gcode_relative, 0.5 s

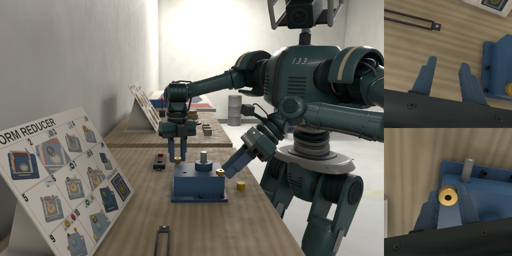R 451 -126 90, 0 -1 -100, -99 15 0, 27. L 472 162 135, 61 -36 -71, -50 -86 0, 35. Base. Camera 958 761 392, -52 -83 -20, -85 53 1

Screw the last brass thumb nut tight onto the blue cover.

T1 G91 G1 X0.8 Y0.0 Z0.0 A-0.2 B0.0 C1.9 S41.7
